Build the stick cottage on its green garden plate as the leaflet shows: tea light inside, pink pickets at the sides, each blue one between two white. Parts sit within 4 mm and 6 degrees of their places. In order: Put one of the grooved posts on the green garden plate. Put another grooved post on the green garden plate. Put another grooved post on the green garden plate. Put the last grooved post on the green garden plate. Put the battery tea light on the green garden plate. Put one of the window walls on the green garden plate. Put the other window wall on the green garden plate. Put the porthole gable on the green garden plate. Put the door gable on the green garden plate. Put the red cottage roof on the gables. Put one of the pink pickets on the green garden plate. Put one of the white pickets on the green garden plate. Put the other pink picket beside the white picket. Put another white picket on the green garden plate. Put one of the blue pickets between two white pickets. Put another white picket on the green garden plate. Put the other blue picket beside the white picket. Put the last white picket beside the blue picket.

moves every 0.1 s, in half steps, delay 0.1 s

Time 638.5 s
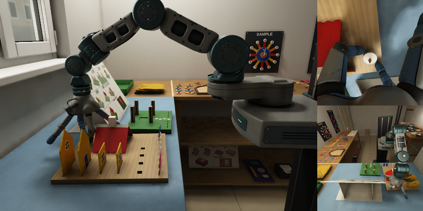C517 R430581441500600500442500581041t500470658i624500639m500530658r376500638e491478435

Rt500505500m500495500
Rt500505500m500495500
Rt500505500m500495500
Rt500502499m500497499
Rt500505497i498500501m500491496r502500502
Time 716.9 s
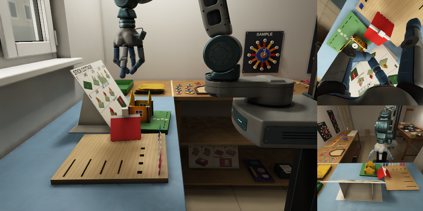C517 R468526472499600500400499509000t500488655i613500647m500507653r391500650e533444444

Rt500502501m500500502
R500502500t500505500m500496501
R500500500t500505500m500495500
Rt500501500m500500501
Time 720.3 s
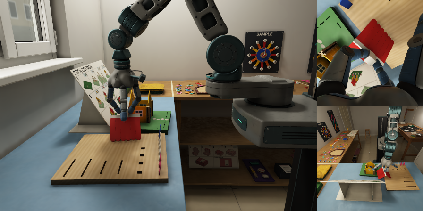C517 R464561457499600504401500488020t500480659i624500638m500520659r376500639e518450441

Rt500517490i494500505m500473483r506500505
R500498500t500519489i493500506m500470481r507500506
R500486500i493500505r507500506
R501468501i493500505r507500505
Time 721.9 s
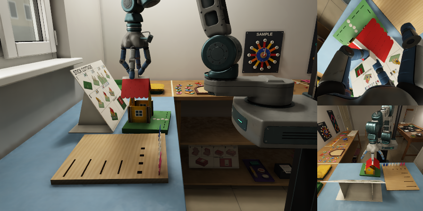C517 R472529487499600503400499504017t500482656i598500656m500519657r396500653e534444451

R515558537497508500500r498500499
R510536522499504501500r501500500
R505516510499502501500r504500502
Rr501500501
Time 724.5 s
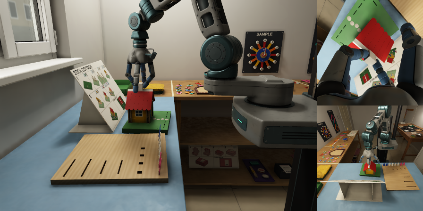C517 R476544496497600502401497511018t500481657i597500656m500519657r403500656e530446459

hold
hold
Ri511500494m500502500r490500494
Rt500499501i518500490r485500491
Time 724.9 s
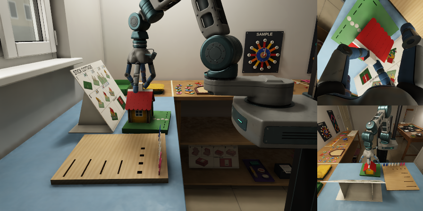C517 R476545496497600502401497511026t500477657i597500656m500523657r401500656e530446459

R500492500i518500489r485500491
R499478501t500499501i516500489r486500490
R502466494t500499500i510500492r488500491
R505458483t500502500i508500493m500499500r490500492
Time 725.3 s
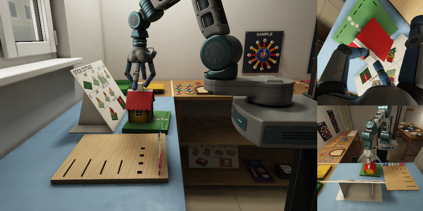C517 R476543496497600502401497511029t500476658i616500645m500524658r386500646e531446458

R508462461501498501500t500506500m500495500
R511472440503498500500t500505500
R516488421506498500500t500506500m500495500
R518504407506498500500t500502500i501500499
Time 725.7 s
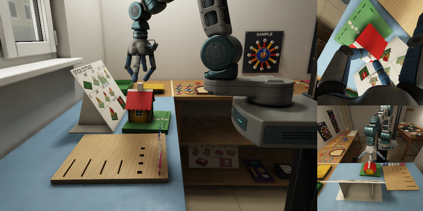C517 R477536491496600502401496510023t500479658i623500639m500522658r377500639e536443451

R521518398506498500500t500506497i499500500m500491496r501500501
R521528398506498500500t500501499i501500499m500499499r500500499
R522534399506496500500t500507497i498500502m500490495r501500501
R521534398506496500500t500511495i494500505m500484492r505500504
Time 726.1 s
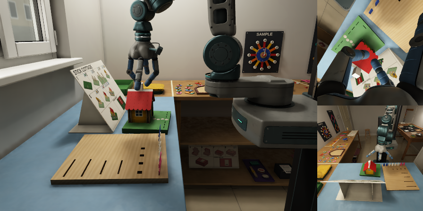C517 R481537471496600507400496509012t500485656i623500639m500516656r376500639e544442438

R519534400506498500500t500517491m500476485r507500506
R521536401506498500500t500512493i493500506m500482489
R521536401503496500500t500492504i505500496m500510506r496500496
R521534401504496501500t500491504m500511506
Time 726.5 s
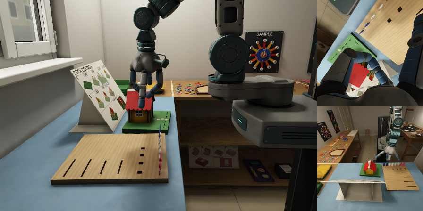C517 R486546446496599512400495506000t500492653i618500644m500506652r382500643e547442428

R521534401506496500500t500491504r494500495
R522536399506498500500t500496502i503500497
R521536401504498501500
R521536401504496501500
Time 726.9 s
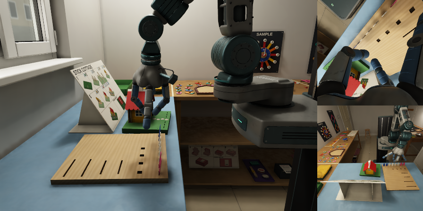C517 R490553425495599516400495504013t500483657i623500639m500516657r376500638e547442418

R521536401504496501500t500501500m500499500
R520538402504496501500
R518540407506498500500m500499500
R519540412504498501500
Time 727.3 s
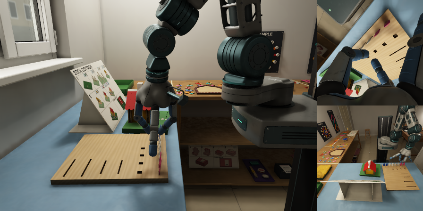C517 R494562404494598520400494501013t500484658i624500638m500516657r376500638e543444405

R516534431503498500500
R510522455
R504512477
R502504491499498501500
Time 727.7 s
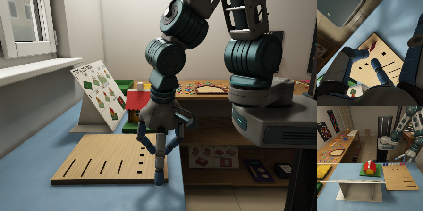C517 R497568390494597523400494500012t500484658i624500638m500516657r376500638e539447393

hold
hold
R499502501
R503510500500500506500
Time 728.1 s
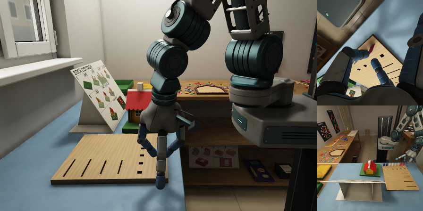C517 R497569388493597523400493499012t500484658i624500638m500516657r376500638e539447392

R506518500501498511500
R506524500
R501528501499498504500
R499520501
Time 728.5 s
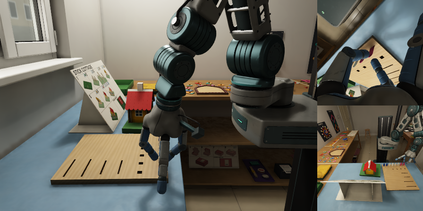C517 R498573388489597523401489498012t500484658i624500638m500516657r376500638e538448390

hold
hold
Rt500505500m500495500
hold
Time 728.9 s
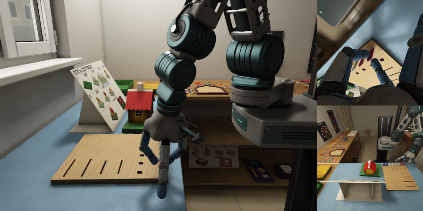C517 R498575388488597522401488498012t500484658i624500638m500516657r376500638e537449389

Rt500506500m500495500
Rt500506500m500495500
R500498500t500506500m500495500
R501486499t500501499m500499499
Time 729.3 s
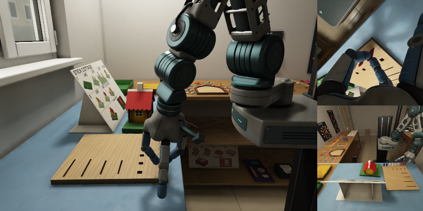C517 R498575388488597522401488498002t500490658i624500638m500511657r376500638e537449389

R500472500t500505496i499500501m500491495r501500501
R488456511500492500500t500510493i496500504m500483489r505500504
R473448527500482497500t500514492i493500506m500479487r507500506
R467458546500472497500t500513492i493500506m500481487r507500506
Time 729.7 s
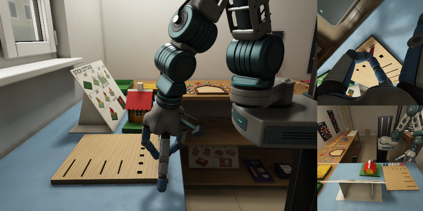C517 R498571388487597522401488497000t500492657i624500639m500509657r376500638e541447392

R468474563500466497500i493500506m500481488r507500505
R473484570503466497500t500512493i493500505r507500505
R476488572503466497500i493500505r507500505
R480492571500464497500i494500504r507500505
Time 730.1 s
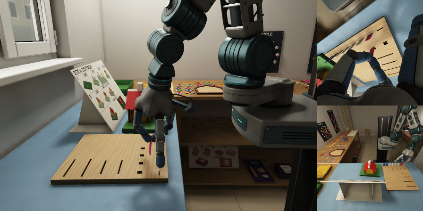C517 R491563401485597519404490473000t500493656i615500646m500508657r386500646e542444405

R484494572501464496500i493500505r507500505
R484496572503466497500i494500504r507500504e504496538
R487500569501466499500e507498519
R491502570503464497500i500500499r504500502e505500510
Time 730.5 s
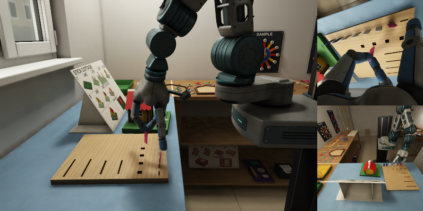C517 R487561416482597515414492449000t500493656i607500652m500508657r394500652e543442415

R496504571504464498500i500500499r504500502e499500510
R497506570503464500500i499500500r505500502e495500514
R501508571504464498500i494500503e493502520
R504508571504464498500i493500504r504500502e492502525
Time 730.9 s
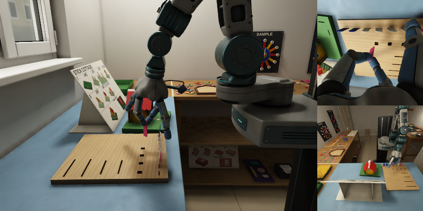C517 R486562431480597511431494428000t500493656i605500652m500508657r399500654e543442418

R507508570503464497500e489502528
R511510572503464497500e488502532
R514510571503464500500e488502538
R516510570503464500500e490502542
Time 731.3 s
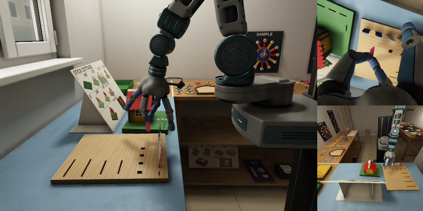C517 R487564446479598508452497412000t500493656i599500655m500508657r403500656e541443424

R518512570504464498500e488504543
R518514567504466498500e486508543
R518516561503470500500e485510541
R513514546501478501500e489510533
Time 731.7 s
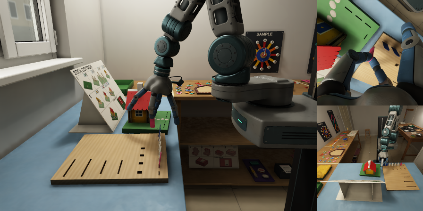C517 R491567460478598504477499403000t500493656i598500656m500508657r403500656e538444434

R509510526503486500500
R505504512
R502502504500498500500
hold
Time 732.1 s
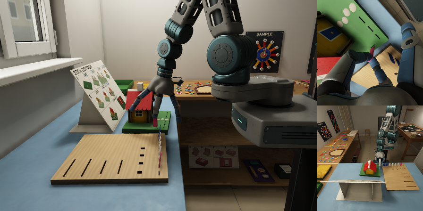C517 R493569467478597503489500401000t500493656i598500656m500508657r403500656e537445439

hold
hold
R500502500
R501506501i499500500m500480487
R501508501
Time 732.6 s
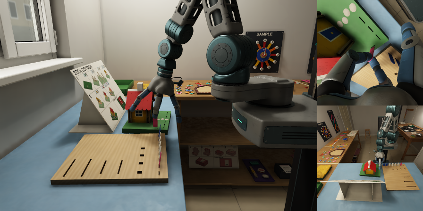C517 R493569467478597502489500401000t500493656i598500656m500508657r403500656e536445440

R500510500e493506505
R500512500e493510502
R500512500e493512502
R500510500
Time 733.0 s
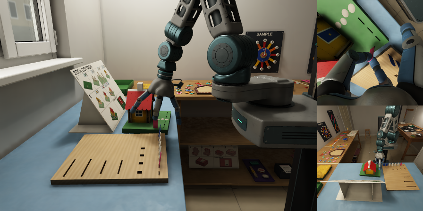C517 R493571468478597502489500401000t500493656i597500656m500508657r403500656e535447441

R500510500
R500512500
R500510500
R500500500
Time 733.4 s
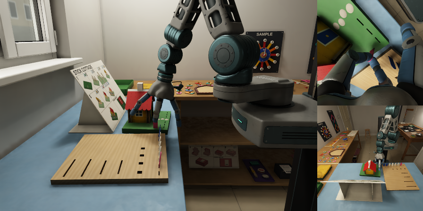C517 R493574468477597502489500401000t500493656i597500656m500508656r403500656e534448442

hold
hold
hold
hold
